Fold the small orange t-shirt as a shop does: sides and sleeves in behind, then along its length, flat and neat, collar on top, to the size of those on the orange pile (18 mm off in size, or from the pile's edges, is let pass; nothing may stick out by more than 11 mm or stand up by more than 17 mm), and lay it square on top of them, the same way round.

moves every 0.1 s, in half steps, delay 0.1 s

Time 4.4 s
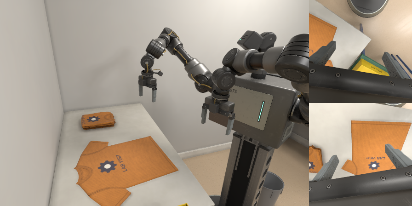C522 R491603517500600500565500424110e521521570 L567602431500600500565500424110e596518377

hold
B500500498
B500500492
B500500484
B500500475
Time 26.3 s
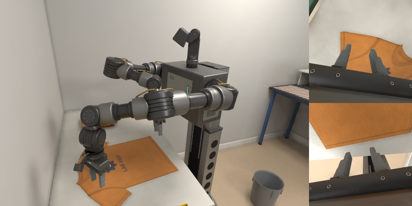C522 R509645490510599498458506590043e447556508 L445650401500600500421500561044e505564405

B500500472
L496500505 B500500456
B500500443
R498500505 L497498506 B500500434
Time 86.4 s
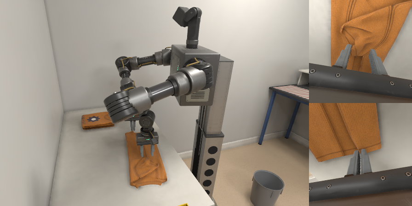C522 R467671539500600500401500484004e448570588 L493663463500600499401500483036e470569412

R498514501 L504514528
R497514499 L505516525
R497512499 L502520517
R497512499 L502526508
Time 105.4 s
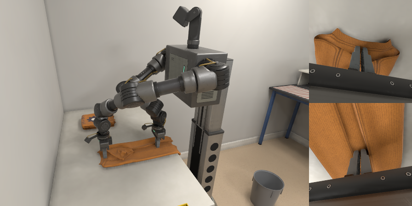C522 R508679504500600501468499595004e458598532 L432679478499600501469499595005e476573452

R492502498 L493504495
hold
hold
hold
hold
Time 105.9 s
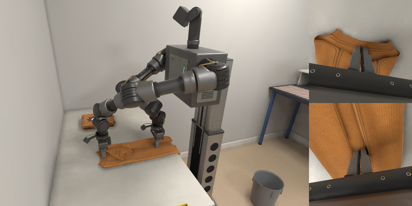C522 R507679504500600501468499595004e457597533 L431679477499600501469499595005e476574453

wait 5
R498490501497502499500 L499498498497498499500
R498478501e490474490 L499494498
R498468501e487452477 L499488498e496498497
R500464500e487440468 L500484500500498500500e500498491
R497462499500510500500e487438473 L502482499499490498500
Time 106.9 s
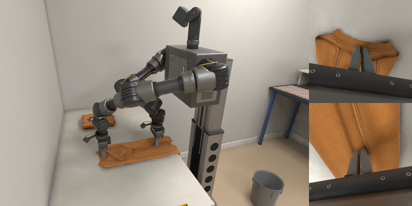C522 R506676504500600499469501595004e455593531 L431678477500600499468501595005e476574453

R490464499502520499500e484436479 L502482499499480498500
R476468502501528497500e477436495 L500480500500472500500
R462474505501530497523e469440510 L500480500502468499523
R451478506502532499500e465450524 L500480500502468499500
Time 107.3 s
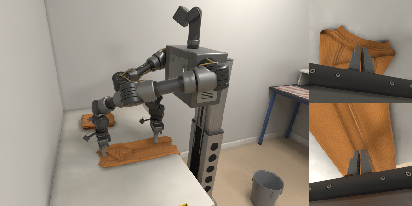C522 R505668504500600500480500598004e452580527 L431675477500600499458501591005e476572452

R447478504502530499500e467450527 L499478498501468497500
R445476503502530499500e468446529 L502478495499468498500
R443476504499532498500e467448536 L504480491499468498500
R442482502499532498500e470464541 L504484486500468500500
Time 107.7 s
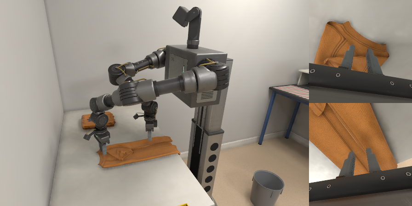C522 R494664505501600500501500600027e446570532 L431670477502600500439501579028e476571450

R438488500502532499500e472480545 L506486481499468498500
R433496498502532499500e474488548 L505488477499468498500
R432498496502532499500 L508488477499468498500
R429500496502532499500 L507488476500468500500
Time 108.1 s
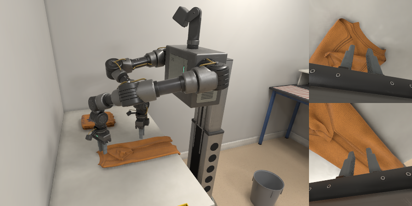C522 R482661505502600500523499597027e440565540 L432667473502600500423502564028e476570445

R431500495502530499500 L508488477500468500500
R431500495500530500500 L508490473501468497500
R429500496500532500500 L506490474501468497500
R431500495502532499500 L507496476499468498500
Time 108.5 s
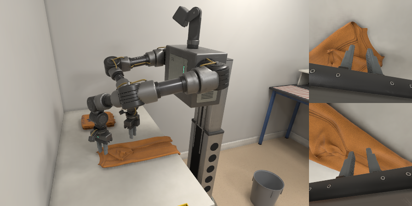C522 R469661504503600501543498590027e437563548 L433665469503600500411502545028e477569439

R430500497502532499500 L509498475499468498500
R434500495502532499500 L509502475499468498500
R434500495502532499500 L508500473499468498500
R435500495502530499500 L509502475499468498500e505498479
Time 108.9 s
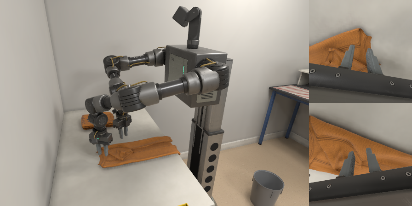C522 R455661504504600501561497579027e435563553 L435664463504600501403503525028e478570433

R436500496502530499500 L508502477499468498500e504492482
R441504492503532501500 L506502481499468498500
R446506489503532501500 L505500488499468498500
R450508484501530502500 L503500494499468498500
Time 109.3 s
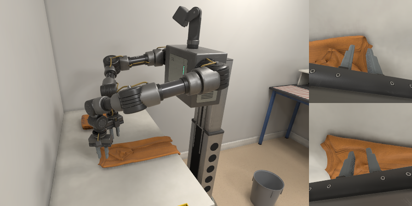C522 R442661502505600501577495564027e435563554 L436665459505600501400505503028e479570430

R453508480500530500500 L503500496499468498500e499498498
R456508478502532499500 L500500500499468498500
R457508480502532499500 L498498501499468498500
R461508483503526501500 L500500500499474498500
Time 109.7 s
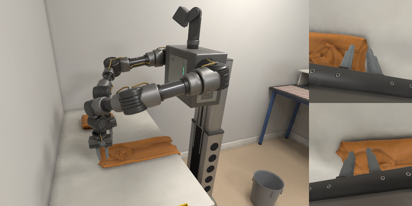C522 R433663499506600501588494546027e436565551 L436665458505600502402506481028e480570429

R465508485501520502500 L500500500499480498500e498500505
R468506488 L500500500497488499500
R473504488500504500500
R483504494 L501500502500500500500
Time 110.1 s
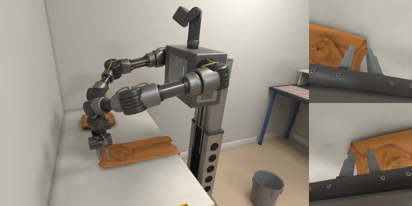C522 R426665496506600502594494533027e438567546 L436665458506600501406506467028e479570430

hold
hold
hold
R503506501 L504506503
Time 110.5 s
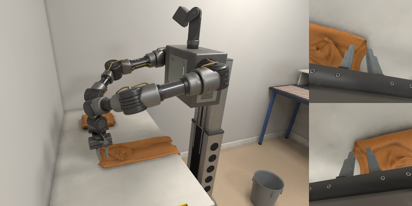C522 R423665495506600502594493533027e439568544 L436665458506600501406507466028e479570430

R504514500 L505514504501500502500
R506522499501500502500 L505522504
R506524499 L504526503
R507528501 L504528503
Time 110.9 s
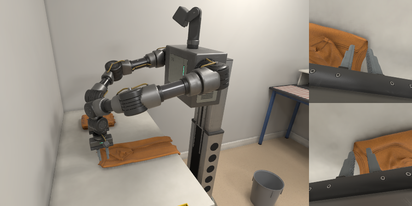C522 R424667495506600502594494533027e440569544 L437667459506600502406506467028e480572430

R505530502 L505530504499500503500
R503530501 L503530505
R500528500e509512491 L503528501
R499522498 L500522500
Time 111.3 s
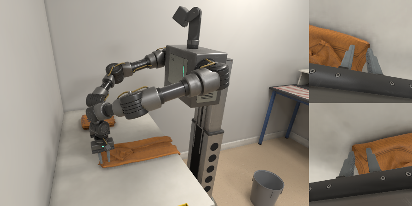C522 R425673495506600502594494533027e441573542 L438673459505600502406505466028e481576431

R500518500 L500518500
L500510500
R501504502
L500500500
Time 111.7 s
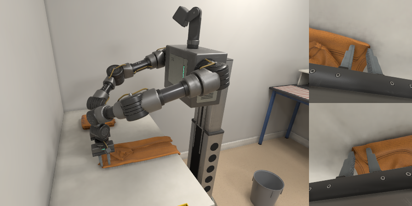C522 R425677495506600502594494533027e442575541 L438677459505600502406505466028e481578432

hold
hold
R500502500 L500502500
R500504500 L500504500
R501506502 L500506500
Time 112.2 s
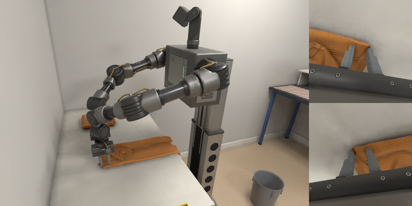C522 R425677495505600502594494533027e442575541 L438677459505600502406505466028e481578432

R501506502 L500506500
R500506500 L501506502
R500506500 L503506501
R502506499 L502506499
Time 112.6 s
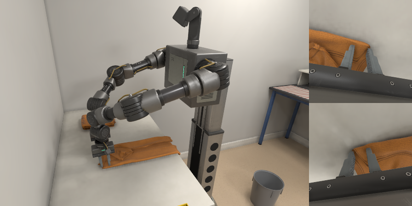C522 R425678495506600502594494533027e443576541 L438678459505600502406505466028e481579433

L500506500
L500506500
R500504500
L500506500
R500506500
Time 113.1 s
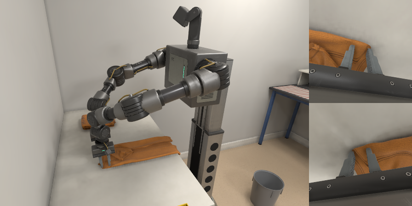C522 R425679495505600502594494533027e443576540 L438679459504600502406505466028e481580433

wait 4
R500506500500500500497 L500506500500500500496
hold
hold
R499504498500500500497
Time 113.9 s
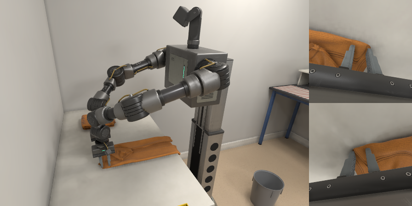C522 R425679495506600502594494533024e443576540 L438679459504600501406504466024e481580433

hold
R497506499
R498506501498500501497 L500506500502500499495
hold
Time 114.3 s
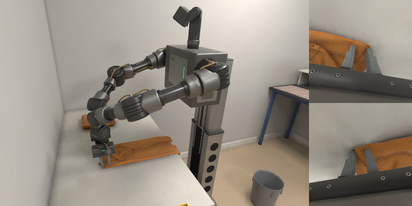C522 R425679495506600502594494533022e443576540 L438679459504600501406505466024e481580433

hold
hold
R499506498500500500497 L500506500500500500496
hold
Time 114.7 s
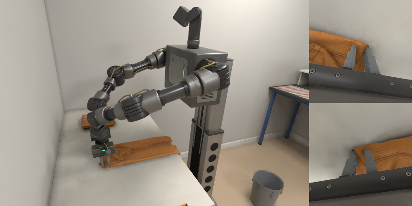C522 R425679495505600501594494533019e443576541 L438679459505600502406505466020e481580433

R497506499501500502497
hold
R497506499500500500497 L499506498500500500495
hold
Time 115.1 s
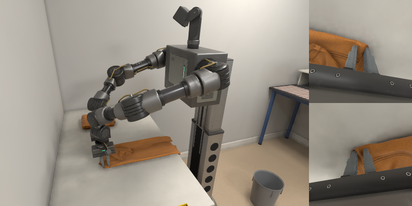C522 R425679495505600502594495533014e443576541 L438679459504600502406505466017e481580433

hold
L500508500
R497506499500500500497 L500506500500500500497
L500506500500500500505
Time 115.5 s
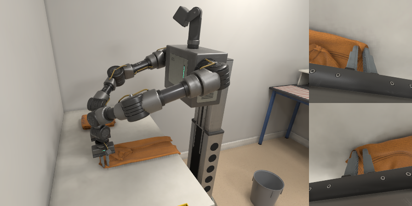C522 R425679495506600502594494533009e443576541 L438679460504600502406505466011e481580433

hold
hold
R498506501499500503495 L499506498500500500490
R498506501499500503495
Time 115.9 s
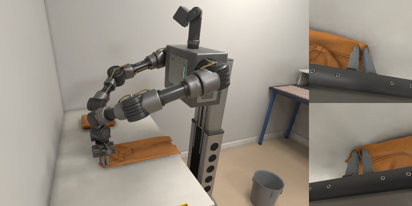C522 R425679495506600502594494533004e443576540 L438679460504600502406505467004e481580433

R500506500
hold
hold
hold
hold
hold
hold
hold
hold
hold
hold
hold
hold
hold
hold
hold
hold
hold
hold
hold
hold
R500508500
hold
R500506500
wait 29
R500500500498500501500 L497502499498500501500
R500494500498498505500 L497496499496500505500
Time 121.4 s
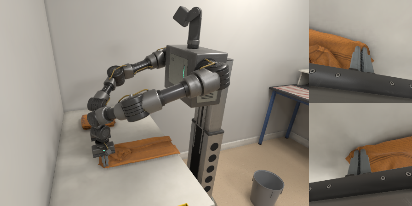C522 R425679495505600502594495533002e443576541 L438679460504600502406505467003e481580433

R498490501498500508500 L499488498496500509500
R500482500497500511500 L500482500495500512500
R503478501496500514500 L502478499496500514500
R505476502494500515500 L503476501494500515500
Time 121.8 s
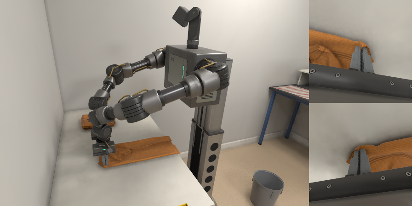C522 R425677495500600500594500533002e441574544 L438677459499600499406499467003e482578429

R505478502494500515500 L504476500494500515500
R506478503494500515500 L506478503494500515500
R508478502494500515500 L508480502494500515500
R508480502495500512500 L508480502496500514500
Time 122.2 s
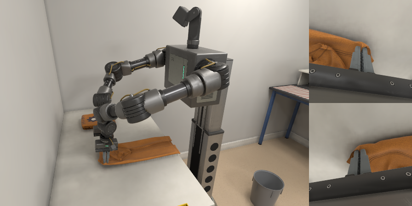C522 R426672495490599497594511533002e438571549 L438672460490599496406489467003e483576424

R507482501495500512500 L506482503497500511500
R505486502496500509500 L504486503498500508500
L503492501498500505500
hold
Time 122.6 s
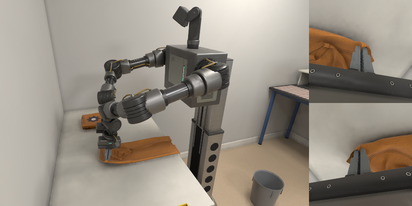C522 R427668496482598493592520533002e436569553 L440669460482598493407481467003e484574420

hold
hold
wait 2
L500502500
R500502500e503496496 Le500496504
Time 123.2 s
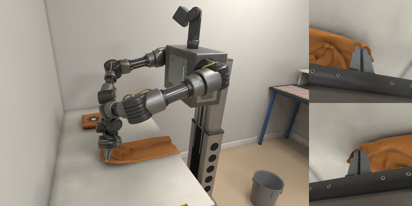C522 R427668496481598493592520533002e436569553 L440668460481598493408480467003e484574420

Re503492494 L500502500498500501500
Re506492494 Le500490509
Re506492494 Le502490508
Re509490495 Le504486507
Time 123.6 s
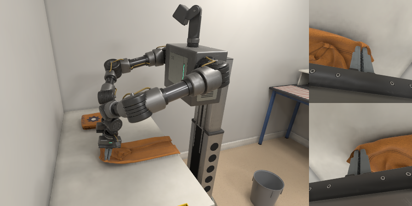C522 R427669496481598493592520533002e437568552 L440669460481598493408479468003e484573421

Re511488494 Le505486509
Re511488494 Le506484511
Re511488491 Le504484511
Re511488491 Le506486511
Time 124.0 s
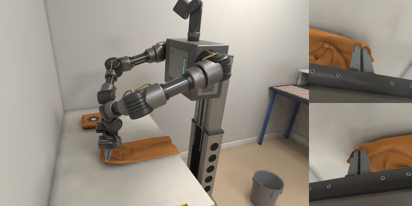C522 R427668496482598493592520533002e439566551 L440669460481598493408479468003e485570423

Re511488494 Le505488509
R501498502e507492496 L500498500e504490507
Re505494497 Le502492504
L500498500
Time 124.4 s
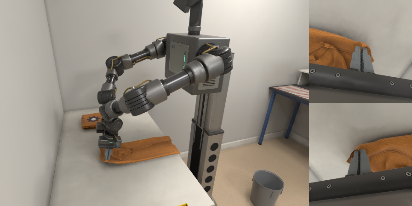C522 R427669496481598493592520533002e440563550 L440669460481598493408479468003e486568425

hold
hold
hold
hold
R503496501499500507500 L504496500500500504500
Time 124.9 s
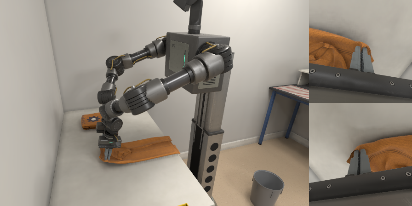C522 R427668496481598493592520533002e441563550 L440669460480598493408479468003e486567425

R506492503497500511500 L508492502498500508500
R511488503496500514500 L511488503497500511500
R512486505496500514500 L512486505495500512500
R514486504496500514500 L514484504494500515500
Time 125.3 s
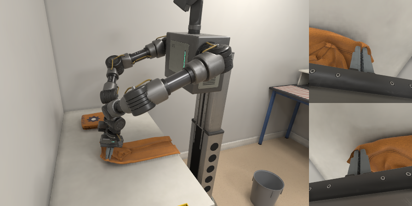C522 R429667496474596491591527532002e440562551 L441667461475597491409474468003e487567423

R516486505495500516500 L516484505494500517500
R519488506494500517500 L519488506494500517500
R524490507493500520500 L522492506494500519500
R525492509493500520500 L524492507493500520500
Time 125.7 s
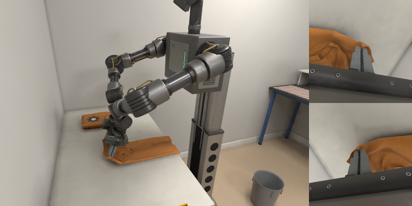C522 R432664497464593488587538531002e439562553 L444664462465593488412463469003e488567420

R527494508493500520500 L527492508493500520500
R524496507493500520500 L527494508493500520500
R524496507493500520500 L526498506493500520500
R525498509493500520500 L524500507493500520500
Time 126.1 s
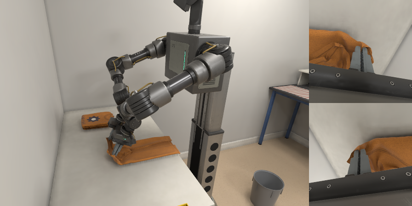C522 R437663499452586483581551529002e440565553 L450663463453587484418450471003e489570419

R525500509494500519500 L525500509493500520500e505522513
R524502510494500519500 L524500510492500518500
R523500508494500517500 L523500508494500517500
R520500507495500516500e518532490 L520500507495500516500
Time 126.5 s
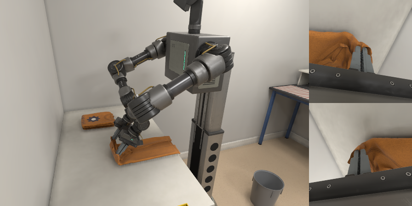C522 R442663501441578480574562526002e443570552 L454663465442579480425439474003e491574422

R519500506494500515500 L519500506494500515500
R516500505496500514500 L516500505496500514500
R514500504497500511500e517540514 L514500504497500511500
L506498503
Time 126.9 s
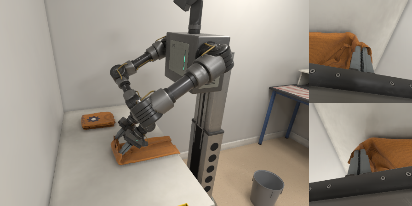C522 R445663502434572477568570524002e446577551 L458663466435572478432431476003e493580423

hold
L500500500498500501500
hold
hold
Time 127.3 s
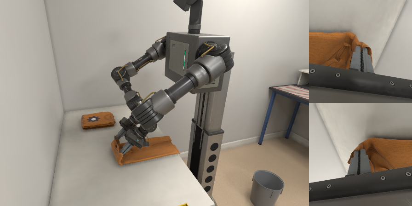C522 R446663502433571477566571524002e448580553 L458663466433571477433430477003e494582424

hold
hold
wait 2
B499500500
B490500500
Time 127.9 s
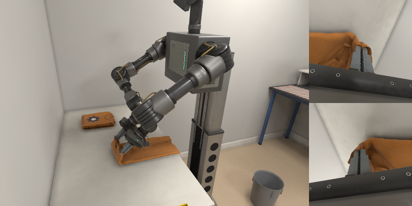C522 R446663502433571477566571524002e448580553 L458663466433571477433429477003e495582424

B475500500
B460500500
L512492505 B450500500
B444500500
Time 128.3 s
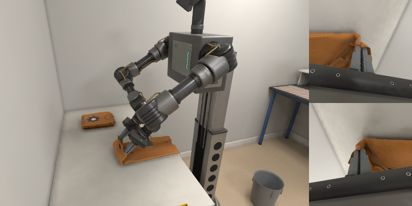C522 R453664505434571477567570524002e457580556 L466664469434571477433430477003e503582427

B446500500
B453500500
B467500500
B483500500
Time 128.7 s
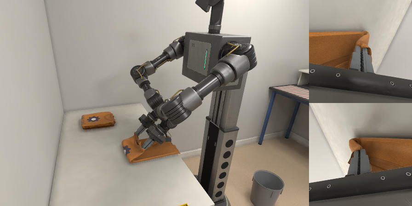C522 R476663513433570477566571524002e478580563 L489662477433570477434429477003e524582434

hold
hold
hold
hold
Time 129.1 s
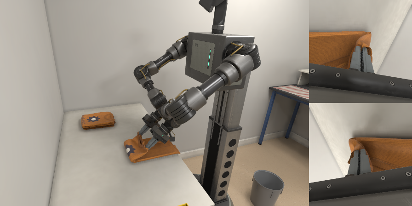C522 R479663514433571477566571524002e482580564 L492663478433571477433429477003e529582436

hold
hold
hold
hold
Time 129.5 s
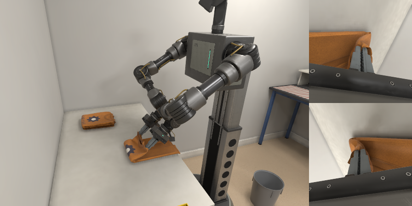C522 R480663514433571477566571524002e482580564 L493663478433571477433429477003e528582435

B498500500
B489500500
B474500500
B458500500
